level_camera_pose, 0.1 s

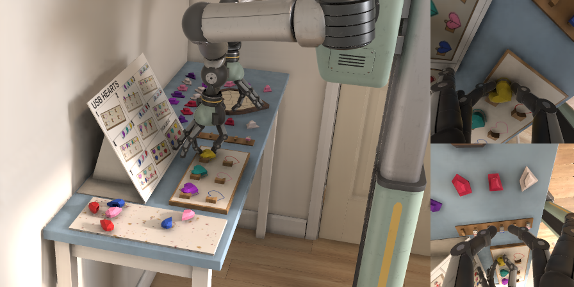R 82 777 1857, 3 99 -15, 97 -7 -22, 18, tips 0 -19 144, 23 102 129, 0 18 146, -23 102 129. L 16 836 1659, -5 100 -2, 95 6 32, 25, tips 0 24 145, 23 -87 141, 0 -19 147, -23 -78 145. Base. Camera 1669, 2 44 90, 100 -5 0
R521694714503599485597493478018t500500500i500500500m500500500r500500500 L504709665495600498595506532025t500500500i500500500m500500500r500500500 B500500500

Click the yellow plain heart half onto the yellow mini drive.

R521694714503599485597493478019 L504708665495600498595506532026
